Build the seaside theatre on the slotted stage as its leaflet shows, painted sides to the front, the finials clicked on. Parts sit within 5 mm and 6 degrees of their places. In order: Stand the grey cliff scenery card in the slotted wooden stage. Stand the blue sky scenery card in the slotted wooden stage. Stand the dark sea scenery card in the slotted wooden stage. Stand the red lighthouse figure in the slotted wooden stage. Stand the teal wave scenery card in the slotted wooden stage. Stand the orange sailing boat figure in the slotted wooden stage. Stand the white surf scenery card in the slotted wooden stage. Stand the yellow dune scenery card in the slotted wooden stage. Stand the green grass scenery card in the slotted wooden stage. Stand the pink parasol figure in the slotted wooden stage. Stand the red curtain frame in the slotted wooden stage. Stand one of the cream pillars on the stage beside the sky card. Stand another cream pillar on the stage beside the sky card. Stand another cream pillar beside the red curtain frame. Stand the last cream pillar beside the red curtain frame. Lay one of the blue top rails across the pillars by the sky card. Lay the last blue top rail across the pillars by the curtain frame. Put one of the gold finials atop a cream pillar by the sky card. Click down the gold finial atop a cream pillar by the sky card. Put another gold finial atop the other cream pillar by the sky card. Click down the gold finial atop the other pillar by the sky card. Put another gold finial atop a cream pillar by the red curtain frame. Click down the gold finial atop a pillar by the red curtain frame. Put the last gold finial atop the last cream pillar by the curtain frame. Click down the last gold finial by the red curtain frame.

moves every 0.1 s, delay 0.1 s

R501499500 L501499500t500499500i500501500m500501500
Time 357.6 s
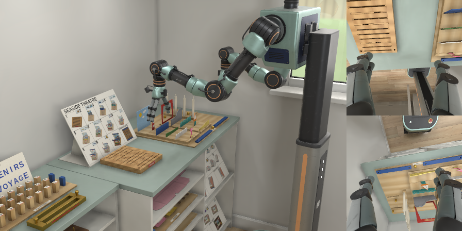C519 R578667839500600500443500418126t500425646i512574647m488574647e640635795 L488667744500600500557500582126t500575645i512426647m488426647e554625702

R507501498500501500500 L500501497500502500500t500491500i500509500m500509500
R515505496500503500500 L497505493500505501500t500488500i500512500m500512500
R527510491500507500500 L495509488499510502500t500489500i500511500m500511500
R537514486500511500500 L494511485499514502500t500492500i500511500m500511500
R545517481500515500500 L493513484498516502500t500493500i500511500m500511500
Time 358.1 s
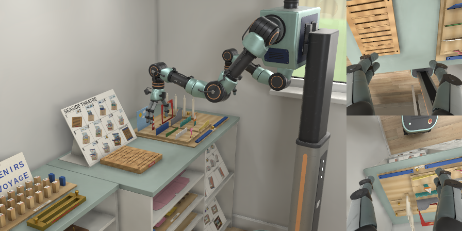C519 R588671836500600500436500423126t500425646i512574647m488574647e650638792 L485671740499600499567502574105t500562646i512440647m488440647e554626700

R547518477500518500500 L492513484498517502500t500494500i500511500m500511500
R545518476500519500500 L493511486499514502500t500494500i500511500m500511500
R543518477499519500500 L495509488499510502500t500494500i500511500m500511500
R540517478499519500500 L497506492500506501500t500493500i500511500m500511500
R539516479500519500500 Lt500492500i500511500m500511500
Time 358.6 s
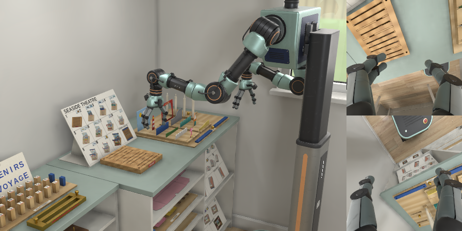C519 R610681824500600499414500449126t500425646i512574647m488574647e675639780 L482677733496600498581505558078t500552646i512457647m488457647e553626695

R538516480500518500500 Lt500491500i500512500m500512500
R538516479500518500500 Lt500491500i500512500m500512500
R539516478500519500500 Lt500491500i500512500m500512500
R539516478500519500500 Lt500490500i500513500m500513500
R539516479500519500500 Lt500489500i500513500m500513500
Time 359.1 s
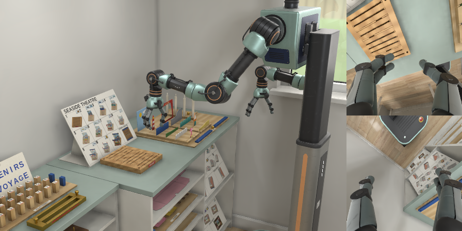C519 R630689813500600500402500480126t500425646i512574647m488574647e697631769 L481677733496600498581505558048t500539646i512474647m488474647e553626695

R539516478500518500500 Lt500488500i500506500m500506500
R541517477500518500500 Lt500487499i500506499m500506499
R544518476500518500500 Lt500487499
R544518476500517500500 Lt500496499i500504499m500504499
R543517476500515500500 Lt500487495i500512496m500512496
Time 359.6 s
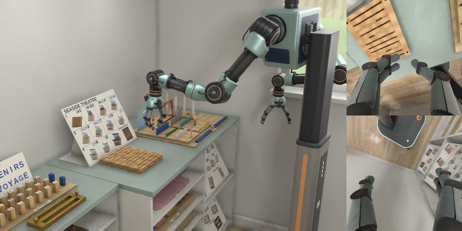C519 R652699801500600500401500513126t500425646i512574647m488574647e716616761 L481677733496600498581505558021t500521645i512484646m488484646e553626695

R534514481500511500500 Lt500495500i500501500m500501500
R525510486500508500500 Lt500498501
R514506492 Lt500502501i500498501m500498501
Lt500490496i500508497m500508497
Lt500499501i500498501m500498501
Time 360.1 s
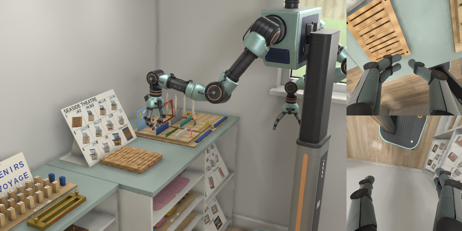C519 R662704794500600500403500525126t500425646i512574647m488574647e723608758 L482677733496600498581505558010t500515644i512488645m488488645e553626695

R501499500500500500500
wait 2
Lt500501500
hold
L501498499
hold
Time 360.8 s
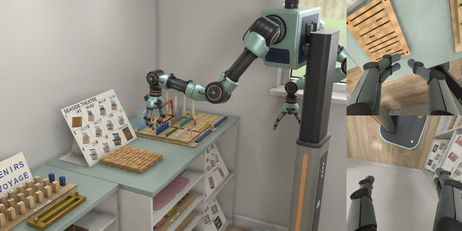C519 R662703795500600500403500525126t500425646i512574647m488574647e723608759 L482677733496600498581505558015t500516646i512485647m488485647e553626695

hold
L502499500
B500500497
L501499500 B501500488
B503500476
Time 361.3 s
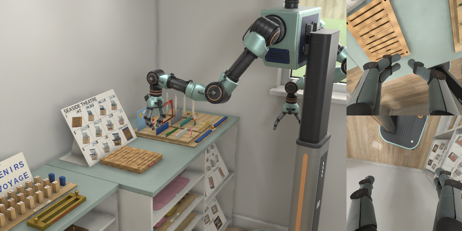C519 R663703794500600500404500526126t500425646i512574647m488574647e723608758 L482677735496600498582505557015t500516646i512485647m488485647e553626697

B505500464
B506500453
B507500442
B508500434
B508500428
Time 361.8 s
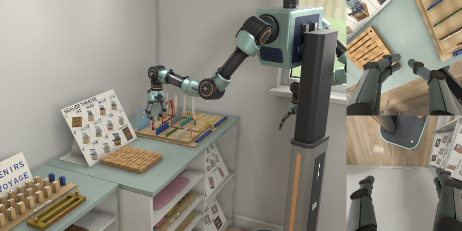C519 R672703792500600500410500543126t500425646i512574647m488574647e724608745 L483677766495600499591505541015t500516646i512485647m488485647e546626716

B509499423
B510499419
B510500418
B509500420
B509500424
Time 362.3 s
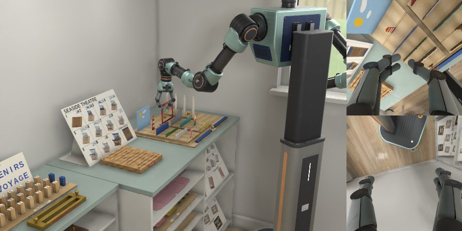C519 R686703785500600500426500567126t500425646i512574647m488574647e722607725 L497677815495600500599505513015t500516646i512485647m488485647e543626748

R501499498 B508499429
B507500435
B507500442
B506500453
B505500463
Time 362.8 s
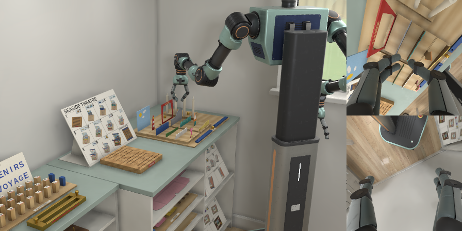C519 R694703777500600500443500582126t500425646i512574647m488574647e717607711 L517677848495600501599505491015t500516646i512485647m488485647e547626773

B503500475
B501500488
hold
hold
hold
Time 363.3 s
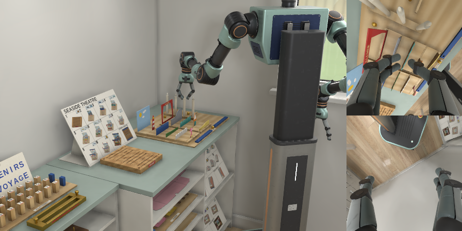C519 R696703775500600500447500585126t500425646i512574647m488574647e715607708 L522677854495600502599505486015t500516646i512485647m488485647e548626778

hold
hold
hold
hold
hold
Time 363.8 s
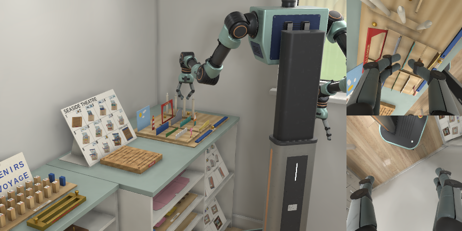C519 R696703775500600500447500585126t500425646i512574647m488574647e715607708 L522677855495600502599505486015t500516646i512485647m488485647e548626778

L496502497500503501500
L492506496500506501500
L488510495500510501500
L485512494501513502500
L483513493501515503500
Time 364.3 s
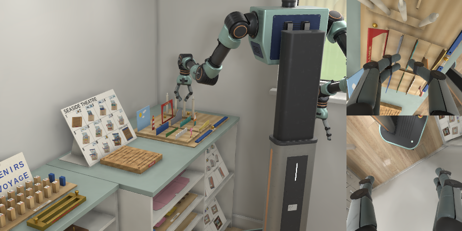C519 R696703775500600500447500585126t500425646i512574647m488574647e715607708 L517681853494600503596507474015t500516646i512485647m488485647e546626776

L484513493501516503500
L486511495500513502500
L489509495500509501500
L493504497501505501500
L497502498501503501500
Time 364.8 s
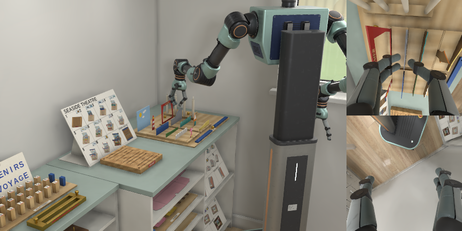C519 R696703775500600500447500585126t500425646i512574647m488574647e715607708 L510687851492600505589510455015t500516646i512485647m488485647e543626774

hold
hold
hold
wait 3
L500506499
L501515499
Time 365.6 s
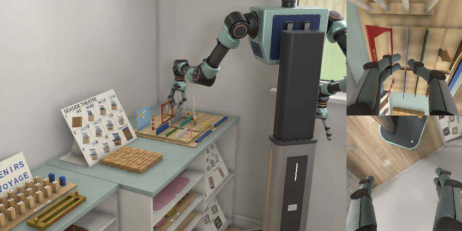C519 R696703775500600500447500585126t500425646i512574647m488574647e715607708 L510688851491599505588510454015t500516646i512485647m488485647e544626773

L501522499
L501526498
L501528498
L501527498500500500500
L501522499
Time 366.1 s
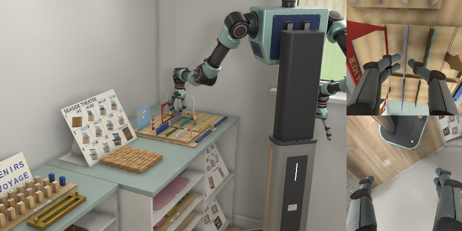C519 R696703775500600500447500585126t500425646i512574647m488574647e715607708 L510702850491600505588510454015t500516646i512485647m488485647e546625776

L501515499
L501508499
hold
hold
hold
Lt500495500i500505500m500505500
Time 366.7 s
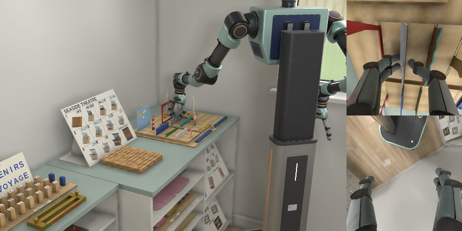C519 R696703775500600500447500585126t500425646i512574647m488574647e715607708 L510706850491599505588510454015t500516646i512485647m488485647e546625778

hold
Lt500495500i500505500m500505500
Lt500495500i500506500m500506500
Lt500495500i500505500m500505500
Lt500495500i500506500m500506500
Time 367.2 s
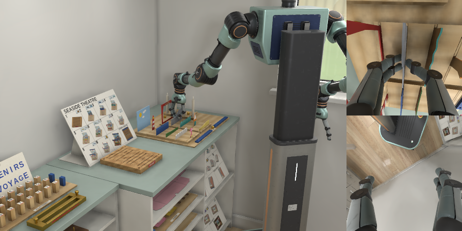C519 R696703775500600500447500585126t500425646i512574647m488574647e715607708 L510706850491599505588510454001t500509646i512491647m488491647e546625778

Lt500494497i500505498m500505498
Lt500482490i500514493m500514493
L500497499t500472481i500522487m500522487
L500493500t500470479i500524485m500524485
L500486499t500470480i500525486m500525486
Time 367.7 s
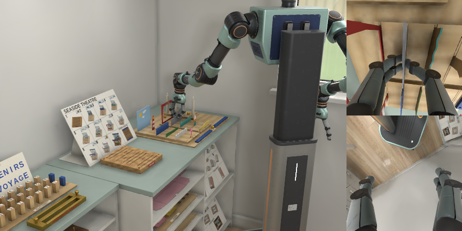C519 R696703775500600500447500585126t500425646i512574647m488574647e715607708 L510705850491599505588510454000t500507644i512493646m488493646e546625777

L501479499
L498474496
L494471492499503500500
L487473482498506500500
L479476473499507500500
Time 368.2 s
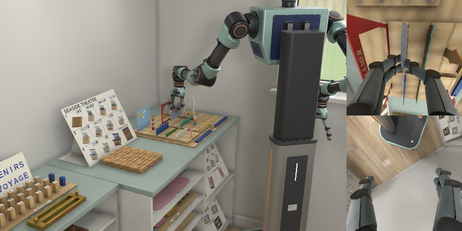C519 R696703775500600500447500585126t500425646i512574647m488574647e715607708 L508693847491600504586510450000t500507644i512493646m488493646e542626771

L472480463499508500500
L472487458498509500500
L474493457498509500500
L477496459499508500500
L481497465499506500500
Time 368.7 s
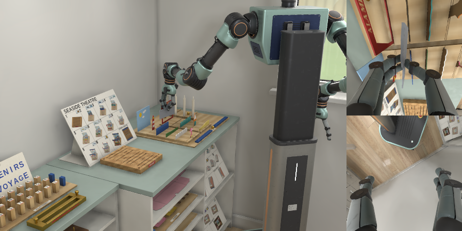C519 R696703775500600500447500585126t500425646i512574647m488574647e715607708 L494687826491600503578509438000t500507644i512493646m488493646e528623751

L488498475499504500500
L493498486
L498499494
L500499499
hold
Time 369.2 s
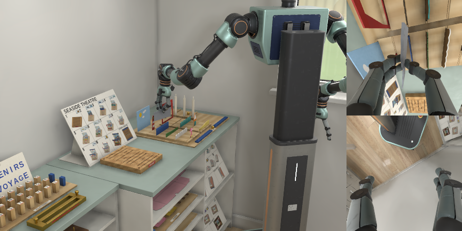C519 R696703775500600500447500585126t500425646i512574647m488574647e715607708 L490687819491600503575508435000t500507644i512493646m488493646e524619744

hold
hold
B500500501
B502502509
B504504525
B507507542
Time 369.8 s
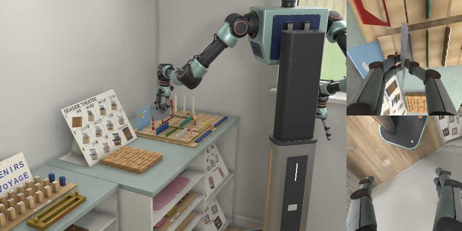C519 R694703777500600500444500583126t500425646i512574647m488574647e715607711 L487686815491600503577509437000t500507644i512493646m488493646e523620741

B510510556
B512512564
B512512570
B511511567
B510510560
